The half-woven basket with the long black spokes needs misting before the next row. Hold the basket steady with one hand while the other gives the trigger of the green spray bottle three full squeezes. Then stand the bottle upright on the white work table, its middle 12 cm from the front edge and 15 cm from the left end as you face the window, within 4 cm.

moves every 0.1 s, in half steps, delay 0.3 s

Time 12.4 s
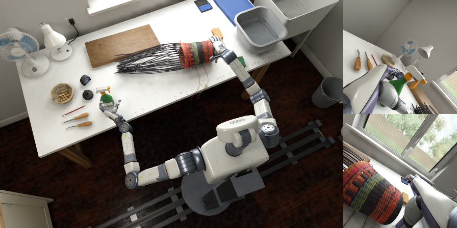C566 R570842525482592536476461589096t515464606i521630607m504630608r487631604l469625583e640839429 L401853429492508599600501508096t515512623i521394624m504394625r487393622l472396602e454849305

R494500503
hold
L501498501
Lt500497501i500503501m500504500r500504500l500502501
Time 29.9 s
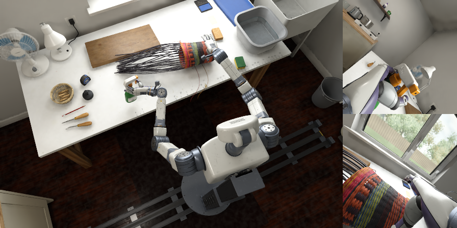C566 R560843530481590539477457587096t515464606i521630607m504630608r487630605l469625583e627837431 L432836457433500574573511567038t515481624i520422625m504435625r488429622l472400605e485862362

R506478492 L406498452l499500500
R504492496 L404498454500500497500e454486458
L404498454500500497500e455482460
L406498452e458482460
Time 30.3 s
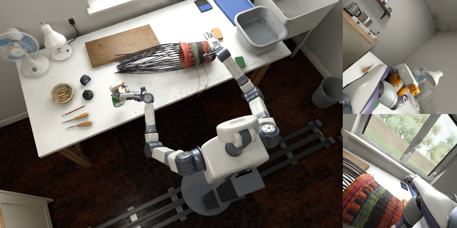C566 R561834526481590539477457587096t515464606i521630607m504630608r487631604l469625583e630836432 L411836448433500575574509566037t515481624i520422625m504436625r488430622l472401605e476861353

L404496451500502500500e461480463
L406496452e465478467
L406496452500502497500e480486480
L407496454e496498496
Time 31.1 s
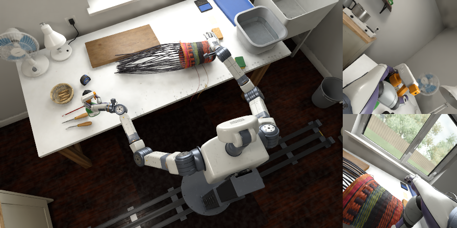C566 R562834525481590539477457587096t515464606i521630607m504630608r487631604l469625583e630835432 L370836428435500576576506565037t515481624i520423625m504436625r488430622l472401605e462855340

L470496484e500494514
R503500500 L492498494
L500496500
hold
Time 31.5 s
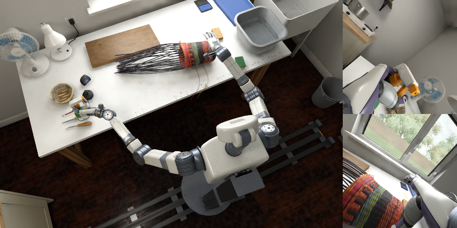C566 R561833526481590539477457587096t515464606i521630607m504630608r487631604l469625583e630835432 L356836422436500577577505564037t515481624i520423625m504436625r488430622l472401605e461853342

hold
hold
Lt499496500m500500501
L503496500
R504498499
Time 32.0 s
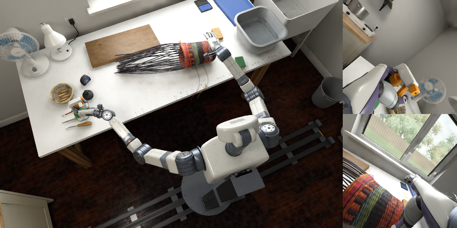C566 R561834526481590539477457587096t515464606i521630607m504630608r487631604l469625583e630835432 L355836421436500577576505564037t515481624i520423625m504436625r488430622l472401605e462853343

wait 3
L501496499 B500502500
B499510500
B497524500
B496538500
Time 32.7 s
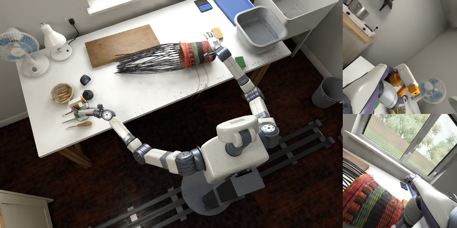C566 R562833525481590539477457587096t515464606i521630607m504630608r487631604l469625583e630835432 L355836421436500577576505564038t515482624i520423625m504435626r488430622l472401605e462853343

B495549500
B494557500
B494561500
R503500500 B494562500
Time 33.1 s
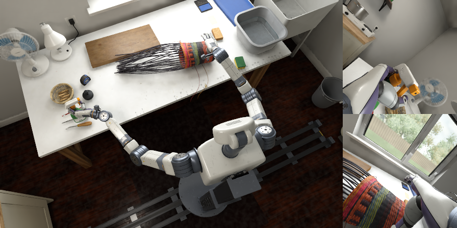C566 R555834522481590539477457588096t515464606i521630607m504630608r487631604l469625583e622835428 L348835418436500576576505564038t515482624i520423625m504435626r488430622l472401605e454853340

L503496500 B494558500
B494552500
B495543500
B497530500
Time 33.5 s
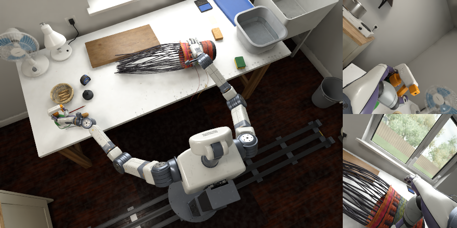C566 R530833511481590539477457587096t515464606i521630607m504630608r487631604l469625583e599835417 L324836406436500577576505564038t514482624i520423625m504435626r488430622l472401605e430853329

B499516500
R510502504499500501500
hold
hold
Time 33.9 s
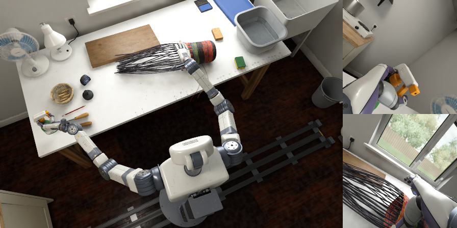C566 R512833502482590539477457587096t515464606i521630607m504630608r487631604l469625583e582835409 L306836397436500577577505564038t514482624i520423625m504435626r488430622l472401605e413853320

hold
R497498497
Lt501495499m500501499
hold
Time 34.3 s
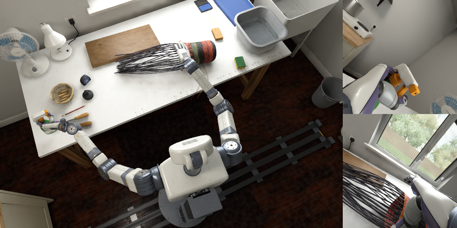C566 R513834503481590539477458588096t515464606i521630607m504630608r487631604l469625583e581835409 L306836398436500577577505564038t514482624i520423625m504435626r488430622l472401605e412853320

hold
hold
hold
hold
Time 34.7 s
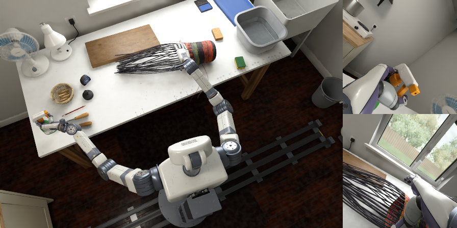C566 R512833502481590539477458588096t515464606i521630607m504630608r487631604l469625583e581835409 L305836398436500577576505564037t515481624i520423625m504436625r488430622l472401605e412853320

Le517508520
Le535516541
Le543514553
Le543508556
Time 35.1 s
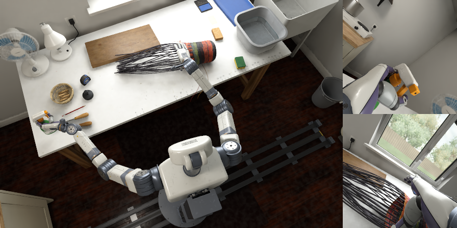C566 R512833502481590539477458588096t515464606i521630607m504630608r487631604l469625583e581835409 L306836398436500577576505564036t515481624i520423625m504436625r488430622l472401605e412853320

Le542500557
Le540494558
Le537488558
Le535482558
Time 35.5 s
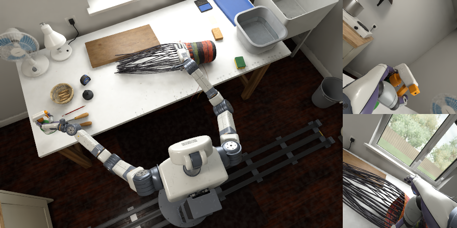C566 R512833502481590539477458588096t515464606i521630607m504630608r487631604l469625583e581835409 L306836398436500577577505564036t515481624i520423625m504436625r488430622l472401605e420856330

Le530476557
Le526472550
Le521472544
Le517474537
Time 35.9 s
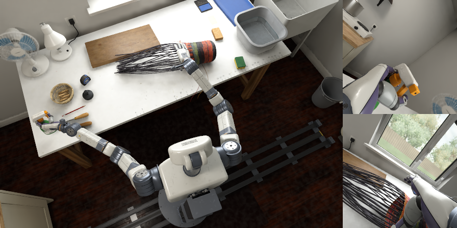C566 R512834502481590539477458588096t515464606i521630607m504630608r487631604l469625583e581835409 L306836397436500577577505564036t515481624i520423625m504436625r488430622l472401605e428854342

Le511478528
Le508482520
hold
Le504488513
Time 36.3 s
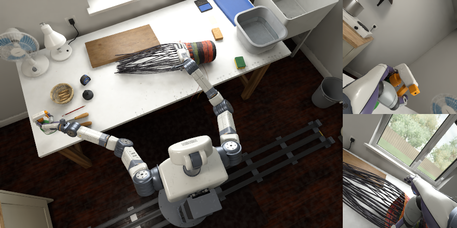C566 R512833502481590539477458588096t515464606i521630607m504630608r487631604l469625583e581835409 L306836398436500577577505564036t515481624i520423625m504436625r488430622l472401605e433848351

hold
hold
Le501492507
hold
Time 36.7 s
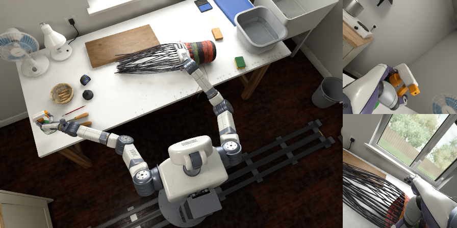C566 R512833502481590539477458588096t515464606i521630607m504630608r487631604l469625583e581835409 L306836398436500577577505564036t515481624i520423625m504436625r488430622l472401605e434845355

L503498500
L501506499
L500518497
L497534497
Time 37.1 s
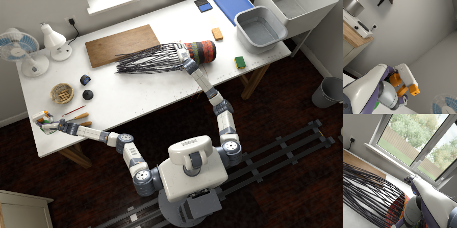C566 R512833502481590539477458588096t515464606i521630607m504630608r487631604l469625583e581835409 L306836398436500577576505564036t515481624i520423625m504436625r488430622l472401605e434844356

L497544497
L497548497
L499542496
L499530496e492510486
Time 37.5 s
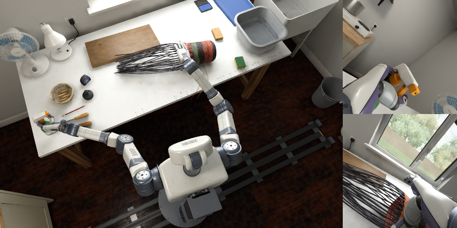C566 R512833502481590539477458588096t515464606i521630607m504630608r487631604l469625583e581835409 L306839397436500577576505564036t515481624i520423625m504436625r488430622l472401605e434845355

L500520497
L499516499
L500518500t499496500
L501518501
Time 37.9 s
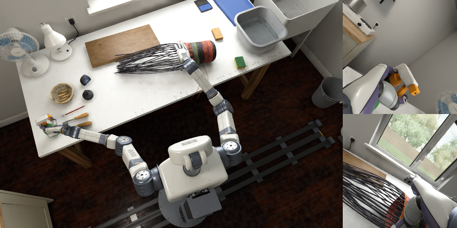C566 R512833502481590539477458588096t515464606i521630607m504630608r487631604l469625583e581835409 L305850397436500577576505564036t515481624i520423625m504436625r488430622l472401605e432846353

L500518503i500503500m500501500
Lt499497500
Lm500502500
Li500503500r499502499
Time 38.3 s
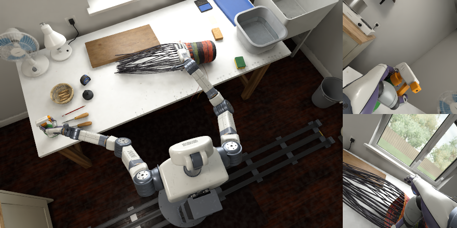C566 R513833502481590539477458588096t515464606i521630607m504630608r487631604l469625583e581835409 L304851396435499576576506565035t515479624i521422625m504436625r488430622l473401605e431847351

hold
L499500501499500499500
Lr499500500
L500502503500500500500
hold
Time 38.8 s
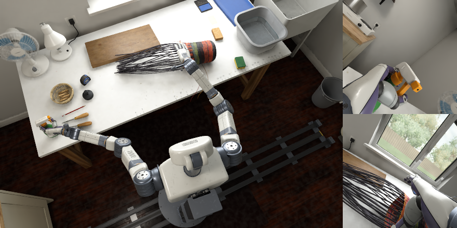C566 R513833502481590539477458588096t515464606i521630607m504630608r487631604l469625583e581835409 L304852396435500576576507564034t515479624i521423625m504437625r488431621l473401605e431847351

hold
hold
hold
L500500500499500499500
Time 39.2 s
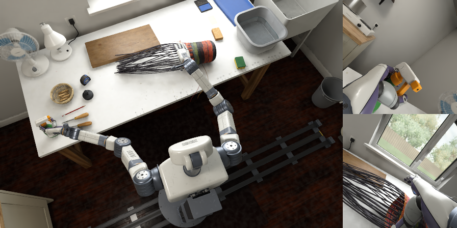C566 R512833502481590539477458588096t515464606i521630607m504630608r487631604l469625583e581835409 L304851396435500576576507564034t515479624i521423625m504437625r487431621l472401605e431847351

hold
hold
hold
L500500500501500501500t501497500r501500500
Lt500499500i500501500m500500499r501500500
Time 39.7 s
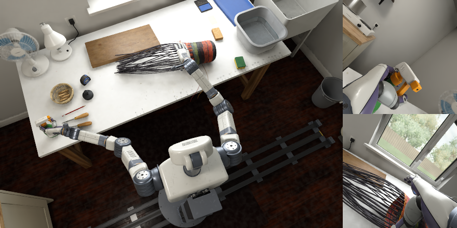C566 R512833502481590539477458588096t515464606i521630607m504630608r487631604l469625583e581835409 L304851396435501576576507564034t515479624i521423625m504437625r487431621l472401605e431847351

Lt500501500i500499500m500499500r500499500
Lt500503500i500497500m500497500r499497500l500497499
Lt500505500i500495500m500495501r499495500l500496498
Lt500516500i500485500m500477500r500487501l500494496
Lt500526500i500471497m500469501r500478501l500496498
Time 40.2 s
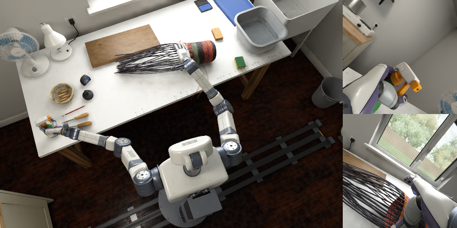C566 R512833502481590539477458588096t515464606i521630607m504630608r487631604l469625583e581835409 L304851396435501576576507564036t515480624i521422625m504437625r488430621l472401605e431847351

Lt500523499i500472494m500471501r500476501
Lt500516498i500481493m500478499r500481499
L500498500i501491496r501488499
Li501500501r501492499
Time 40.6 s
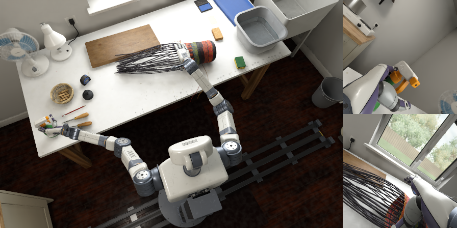C566 R512833502481590539477458588096t515464606i521630607m504630608r487631604l469625583e581835409 L304852396435501576576507564072t515496625i521404626m504415626r487416623l472397603e431847351

Li501505503
Li502508503
Li502508502
Li502506502
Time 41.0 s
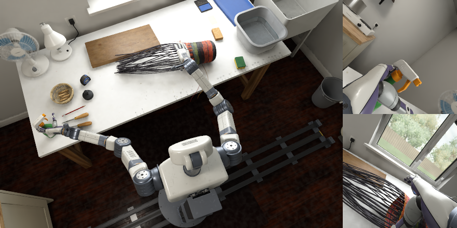C566 R512833502481590539477458588096t515464606i521630607m504630608r487631604l469625583e581835409 L304852396435500576576507564096t515512623i520387621m504394625r488394622l472395602e431847351

Li501508503
Li500508503
Li500507502
Li500503500
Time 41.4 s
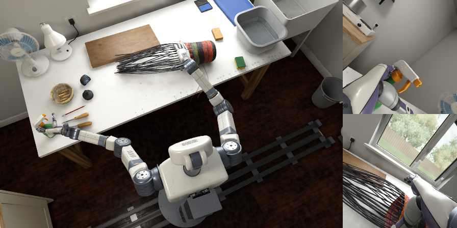C566 R512833502481590539477458588096t515464606i521630607m504630608r487631604l469625583e581835409 L304852396435500576576507564096t515512623i521397624m504394625r488393622l472395602e431847351

Li500501500
Li500501500
Li500503501
Li499503501
hold
Li499500500
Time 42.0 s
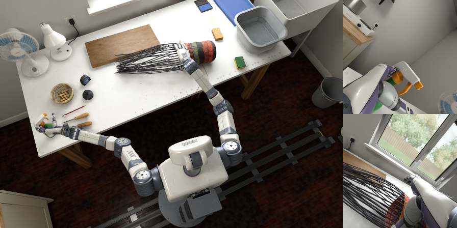C566 R512833502481590539477458588096t515464606i521630607m504630608r487631604l469625583e581835409 L304851396435500576576507564096t515512623i521403626m504394625r488393622l472395602e431847351

Li500498499
hold
hold
Li500499500
